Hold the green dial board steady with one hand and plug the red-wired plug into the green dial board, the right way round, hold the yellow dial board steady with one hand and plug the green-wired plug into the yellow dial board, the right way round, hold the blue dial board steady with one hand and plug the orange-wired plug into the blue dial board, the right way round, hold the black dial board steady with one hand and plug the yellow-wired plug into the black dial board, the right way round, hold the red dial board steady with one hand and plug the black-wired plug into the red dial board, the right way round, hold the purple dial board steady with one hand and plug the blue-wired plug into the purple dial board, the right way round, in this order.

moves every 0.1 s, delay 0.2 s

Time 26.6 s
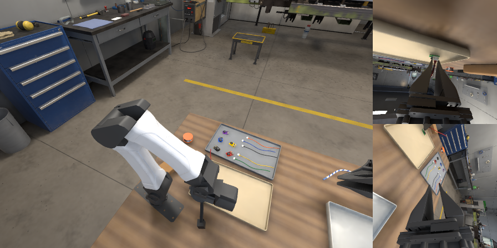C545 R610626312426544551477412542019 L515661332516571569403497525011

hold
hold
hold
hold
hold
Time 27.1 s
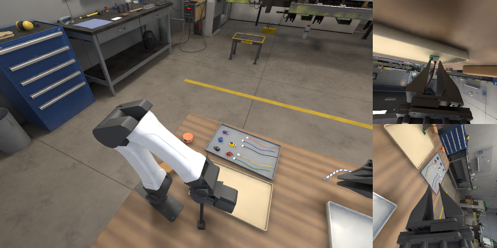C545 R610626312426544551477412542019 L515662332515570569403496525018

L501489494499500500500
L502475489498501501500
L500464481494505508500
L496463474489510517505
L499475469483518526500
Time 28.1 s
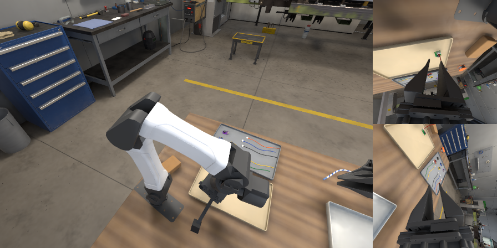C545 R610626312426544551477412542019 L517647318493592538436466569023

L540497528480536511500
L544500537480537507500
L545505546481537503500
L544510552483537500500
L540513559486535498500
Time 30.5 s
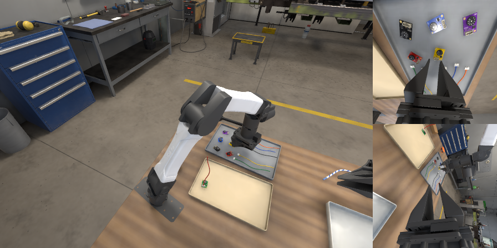C545 R610626312426544551477412542019 L554662377500600493571505570023

L503511498
L502510497
L502511497
L502511497499501500486
hold
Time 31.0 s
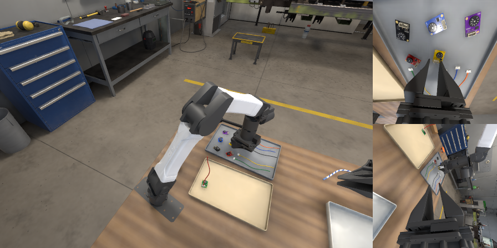C545 R610626312426544551477412542019 L555664376500600493571505570023

hold
L500511496498501501497
hold
L500511496498501501496
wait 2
R502499501 L502488497499501499500
R501499501502499498500 L505467495500503497500
R496501501502497498500 L518453484501511494500
R490503500501494499500 L534451472501519489500
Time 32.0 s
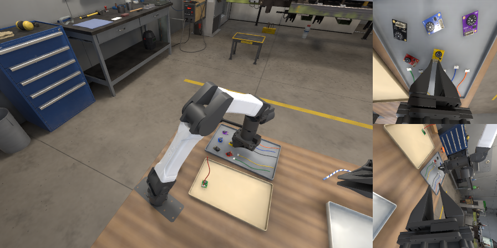C545 R610626312426544551477412542019 L555662376500600493571505570012

R485504500501492499500 L543457458500526486500
R484506500501491499500 L542466448500530485500
R484506500502492499500 L537473442499531486500
R485507499502492499500 L533477440499531486500
R485507498501492499500 L528479440499531486500
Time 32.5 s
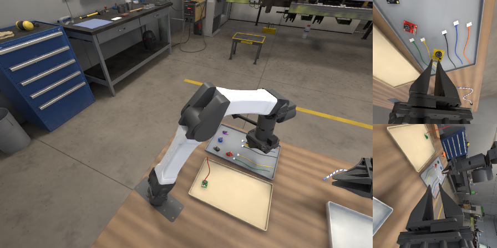C545 R605627312422543545471411535019 L571646359513599490592492539012

R484507497501492499500 L524478439499531486500
R484507497501492499500 L521477438499530486500
R484507496501492499500 L518476437499530486500
R484505498502493500500 L513477442499527487500
R483503500502495500500 L509479451498522489500
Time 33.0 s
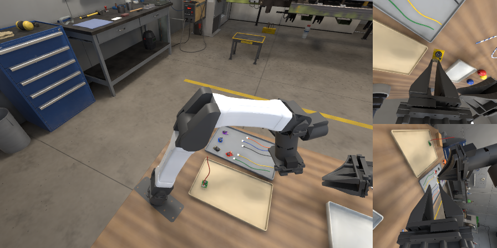C545 R598628312418543538465410526019 L583637330525594478596472490012

R482504502502497500500 L504485468499514492500
R483504503502498500500 L502490482499508495500
R488500502
L501493496
hold
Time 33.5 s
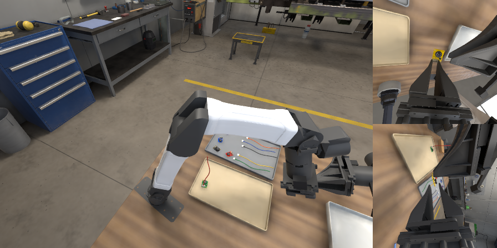C545 R591631313416543533463410523019 L585632313528591470586462466012

hold
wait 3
R496500502500500501500
R493504505499499501500
R490503505500499501500
R489501505501500501500
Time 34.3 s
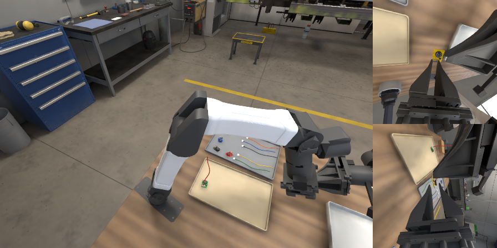C545 R590631314416543533463410522019 L585632313528591470586462466012

R490501504502500501500
R490500502
R492498502502500500500
R493497501
hold
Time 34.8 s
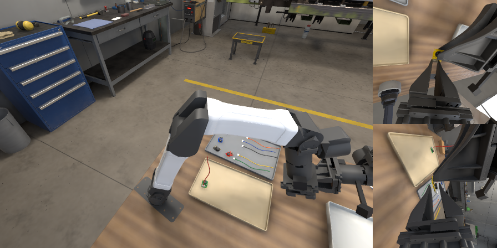C545 R586634315416543533463410522019 L585632313528591470586462466012

hold
hold
R497495500502500500481
hold
hold
hold
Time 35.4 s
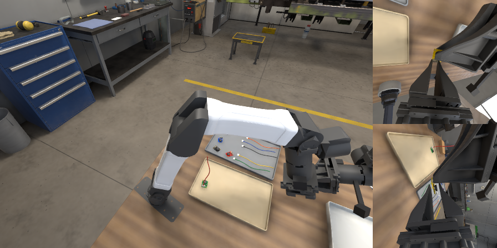C545 R586634316416543533463410522012 L585632313528591470586462466012

hold
hold
L501493497499502497510
hold
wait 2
R497498499500500501500 L497488504500497498500
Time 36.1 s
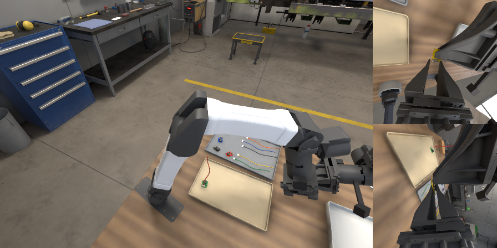C545 R586634316416543533463410522007 L585632313528591470586462466022

R496503498496500502500 L492478515500489499500
R492504497491501504500 L486479532499477502500
R487502496485503507500 L484490552497464505500
R480495496478505510500 L481509563496455508496
R474484497473506513500 L477528562496454511500
R469478498467507514500 L472541556496456514500
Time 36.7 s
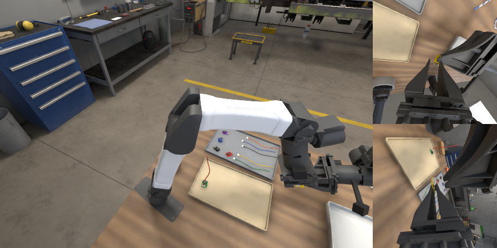C545 R583633315415542531469411534007 L581630327532592478594467500021

R467477497459508514500 L467547551497458515500
R467480496454509512500 L464547545498460515500
R469485496451510509500 L461544536498463515500
R473490496454509506500 L463539527499467514500
R477494497458508504500 L467535521500471513500
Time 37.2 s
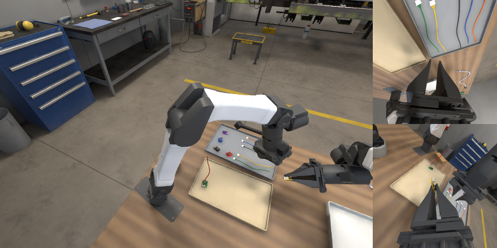C545 R569625315409539517493448585007 L567647352522597493575488565018

R483497497468506502500 L474532515500478511500
R489498497480504500500 L481531510499486510500
R494498496490502500500 L487525506498492508500
R497498496495500499500 L493516503
hold
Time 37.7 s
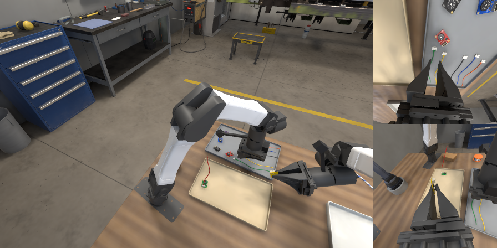C545 R561624315408539506507499600007 L554660360505600497548500588018

hold
hold
L498506502
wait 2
L498508502
L498509502500499503500
L497510502
L497510502500498503500
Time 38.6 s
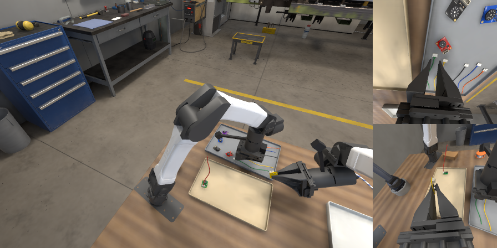C545 R561624315408539505507502600007 L554662360504600496546502589018

L497508501
L497509502500499503500
L497509502
L498508502
L498508502
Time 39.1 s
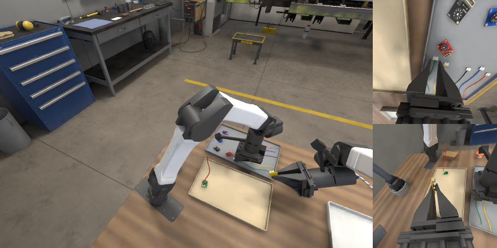C545 R561624315408539505507502600007 L553665360501600495546504589018

hold
hold
hold
hold
hold
L499498503502500500500
L501491504503500498500
L500496503502499499500
L499502502501499501500
L497504502500500502500
L497506501500500502500
L497506500
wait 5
L497506500500500503482
hold
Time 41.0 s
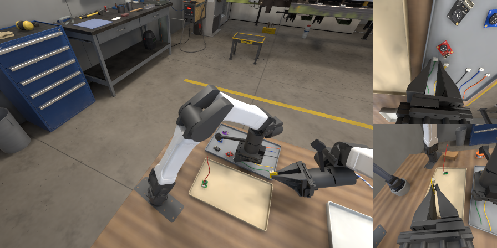C545 R561624315408539505507502600007 L553664360501600496546503589018

L497506502500499502500
hold
L498506500500500502500
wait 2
L499486501501499500500
L500466498501496499500
L501450491501483496500
L503445482501469492500
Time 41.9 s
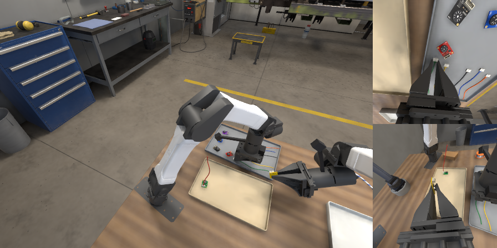C545 R561624315408539505507502600007 L552663359499600495545505589011

L503451473499458491500
L503459466497453493500
L504465463495451494500
L507465463494451493500
L509463464492450492500
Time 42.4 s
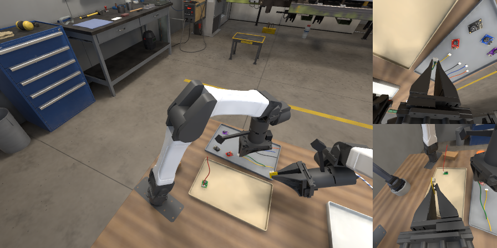C545 R561624315408539505507502600007 L552644348510599496485505599011

L510461465491450491500
L511460468489451491500
L511461470487453492500
L511466475487458493500
L512471479489465493500
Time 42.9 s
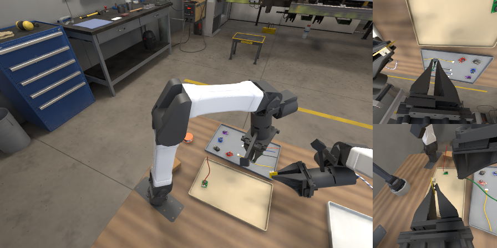C545 R561624315408539505507502600007 L558628333525597497418523552011

L509482481492475494500
L507493484496484495500
L503499489
L501500495500497499500
hold
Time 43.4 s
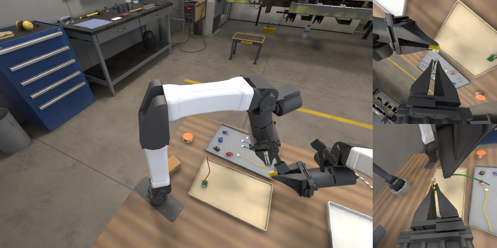C545 R561624315408539505507502600007 L562620325534594497406534507011

hold
hold
hold
hold
hold
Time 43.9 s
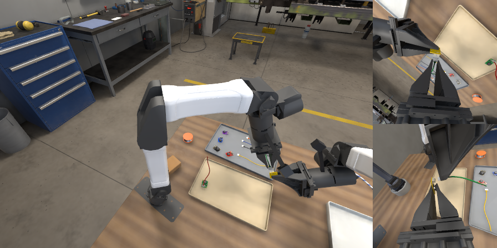C545 R561624315408539505507502600007 L562620323534594497406534505011

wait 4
R498497501500501501500 L501498499500500498500
R498497503 L502497497499500498500
R498498503500501501500 L502497496499501498500
R498498502500501501500 L502496497499501498500
R499498501 L502496498
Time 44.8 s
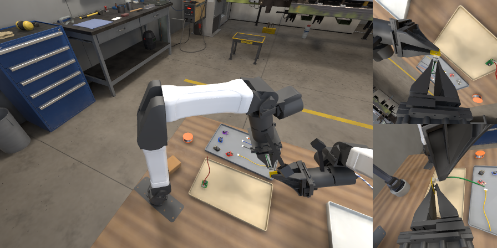C545 R561624316408539506508503600007 L563620323535594496406535504011

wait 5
R502497507503502502500 L497494481493504499500
R505495513504504503500 L492491463488508501500
R506493517505505504500 L486488448483511502500
R509490522506506505500 L481485433477514503500
R511489527507508506500 L476481421473517504500
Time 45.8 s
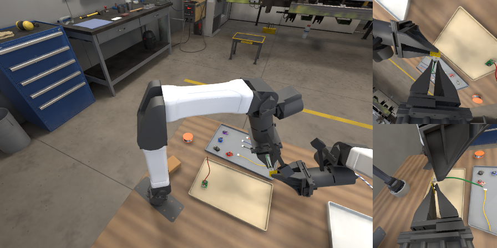C545 R561624317408539508509502600007 L562620322534594495406534504011

R513487530508509507500 L472478411469519505500
R515486533508509508500 L469476405465520506500
R515485535509510508500 L467474400462522506500
L468473401461522506500
L468473403
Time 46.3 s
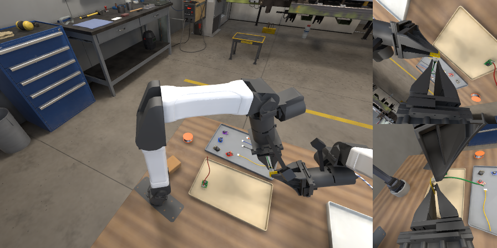C545 R562624317408539508510502599007 L561620320532595497406532506011

hold
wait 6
R510488524507507506500 L482481431472515502500
R505491514504504504500 L494489459485509499500
R502494506502501503500 L500493482494504498500
R499495500500500502500 L503496501500500497510
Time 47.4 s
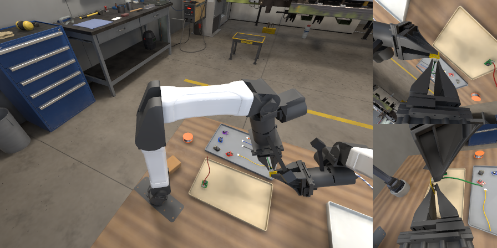C545 R561624317408539508510502599007 L561620320533595498406533506011

R498496500500500501500 L503496505501499497506
hold
L500496500499500498500
L500497500
L500502503495502500500
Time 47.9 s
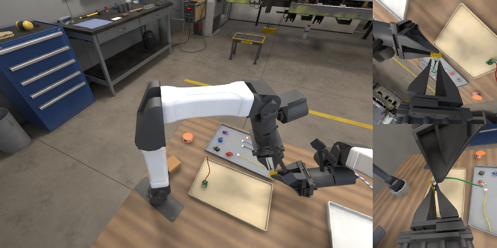C545 R561624316408539506507502600007 L563620322535594503406534505017

L500507505492503501500
L501508506492503501500
L503507503494503500491
L504506501
L503505501
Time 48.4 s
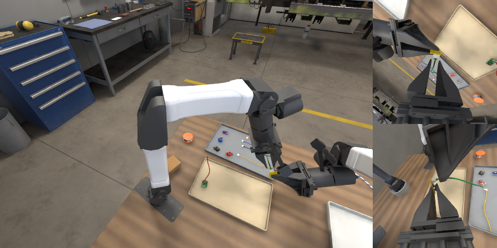C545 R561624316408539506508503600007 L563621324534594494406535505014

hold
hold
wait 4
L501500497502499499500
L499497495504498499500
L498496494504498499500
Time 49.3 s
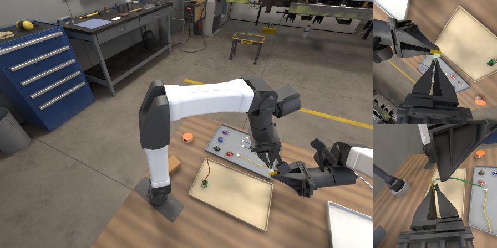C545 R561624316408539506508503600007 L563621324534594493406535506005

R500496503501501501500 L497496491
R502494509502503503500 L491495477494503501500
R505491515504505504500 L485493462487508503500
R508488521506507506500 L478490445479512505500
R511484527507508508500 L471486428472515507500
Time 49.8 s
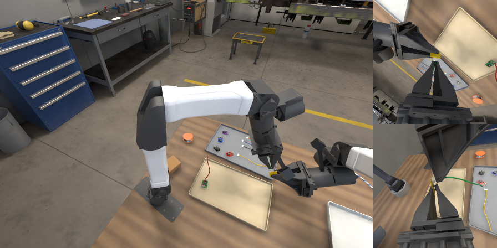C545 R561624316408539507509502600007 L563621322534594496406535505005

R513481532509509509500 L467482415466518508500
R515479535510510511500 L464479405461521509500
R515478536 L463478404460521509500
L464477404
R515478535
R515478536510510511500
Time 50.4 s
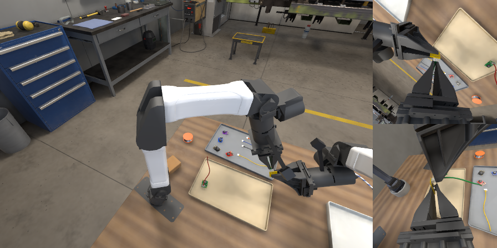C545 R562624317408539508510502599007 L561621320533594495406533505005

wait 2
R509484525507507508500 L477486431473515504500
R503490515504504505500 L489493457484509501500
R500494506502502503500 L495497479493505499500
R497497501501500502500 L498499496499501499517
R496497500 L497499499500500499500
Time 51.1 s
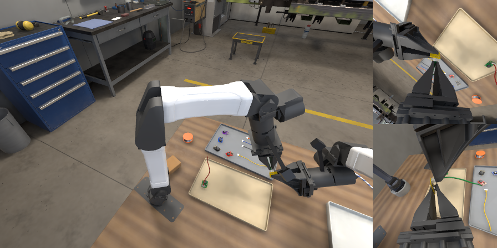C545 R561624316408539507509502600007 L562621321534594497406534505005

R498498501501501501500
L497498496
hold
L498498496499501500500
hold
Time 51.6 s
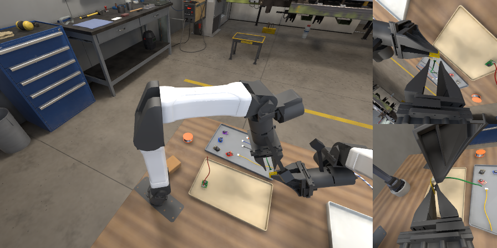C545 R561625316408539506508503600007 L562621322535594499406535505022

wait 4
L499500497
L500501498498502500500
L500502498497502501500
L500502497496502501500
hold
L500502499497501502500
hold
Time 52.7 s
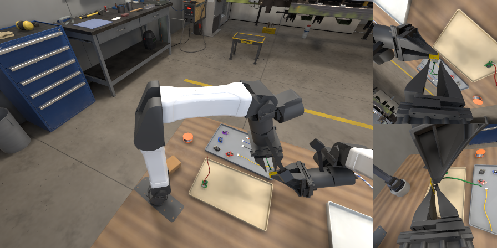C545 R561625316408539506508503600007 L562621321535594496407535505022

L501501500498501501500
hold
hold
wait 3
L501499500499501500478
hold
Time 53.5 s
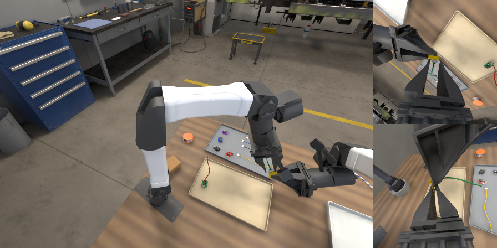C545 R561625316408539506508503600007 L562622321534594494406534505022

R499496500
hold
hold
hold
R499496500502500501512
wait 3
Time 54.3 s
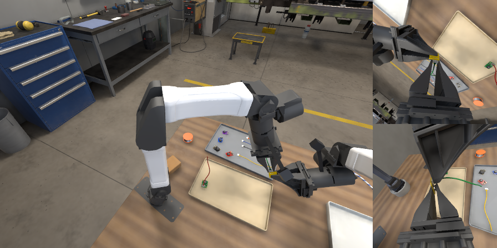C545 R561625316408539506508503600019 L562621321534594494406535505012

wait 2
R506496500 L497502499500500501500
R518497501503500500500 L492506497502500501500
R531496502511500498500 L479516495507500505500
R544496504524500495500 L461527491515499511500
R551497502535499492500 L451532492522499514500
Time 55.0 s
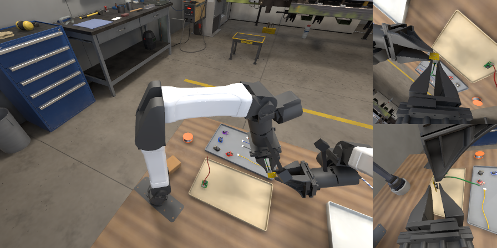C545 R564624315408539507508500600019 L561623321533594496406533506012

R554499501541499489500 L446531496526500515500
R555501498542498486500 L447528504529501513500
R556501496542498482500 L450523510531502511500
R558501494541498480500 L454521516532504507500
R559504491540498477500 L460519520532507503500
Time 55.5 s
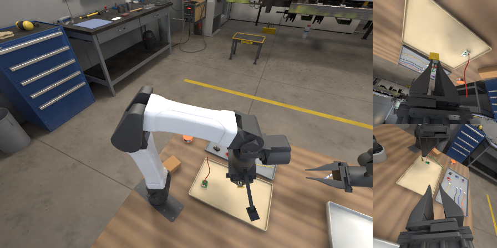C545 R589622315415542531500440580019 L539638319514593534402509516012

R549504492533498479500 L468523523527506502500
R530502495520499486500 L481530522517504502500
R516499498510500492500 L490533518508501502500
L495528513504500501500
L497518509
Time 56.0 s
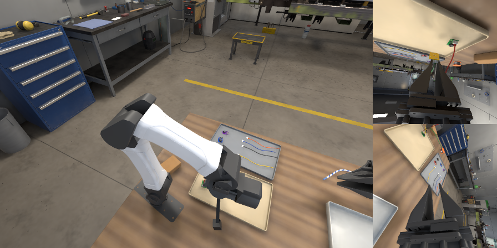C545 R610625311425544550478413543019 L525651329515573567404496526012

L498510506
hold
L499503503
hold
hold
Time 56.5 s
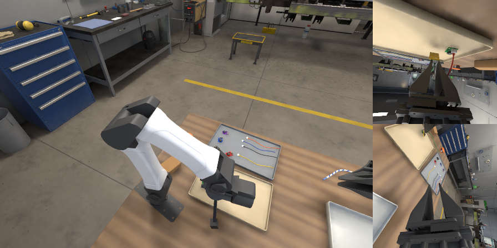C545 R610625311426544551477412542019 L525656331515572568403496525012

hold
hold
hold
hold
hold
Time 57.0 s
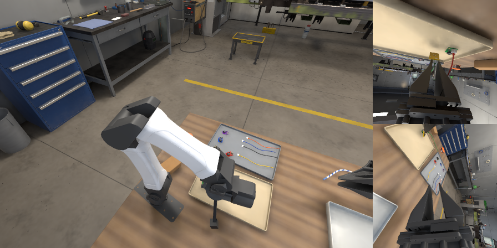C545 R610625311426544551477412542019 L525656331515572568403496525012

hold
L499504503501500500509
L498507502501500499500
L498509501
L499510499
L498509497502500500500
L495508495
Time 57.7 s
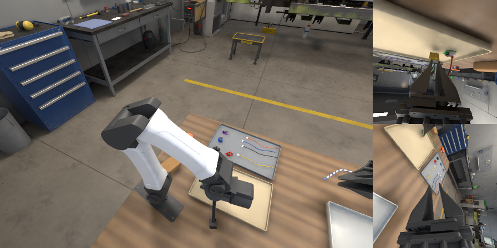C545 R610625311426544551477412542019 L524658331515572568403496525012

L495509493501500501509
L495511491499500502500
L497512493
L499511493498500500500
L498510494
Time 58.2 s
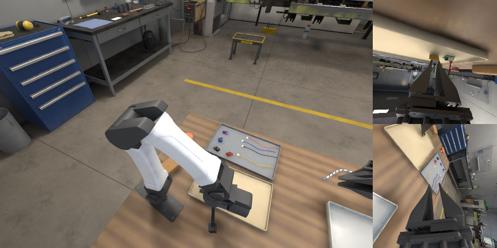C545 R610625311426544551477412542019 L524660329515570570403496525012

L498509495498500500510
L498509495497500501506
hold
hold
hold
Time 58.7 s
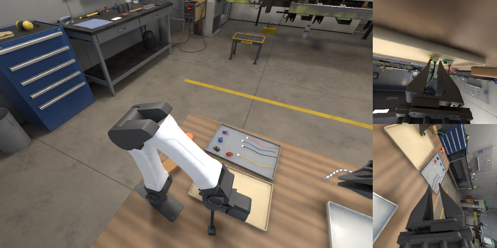C545 R610625311426544551477412542019 L523663328515570570403496525018

hold
hold
hold
hold
L501488494499500500500
L503471489498500499500
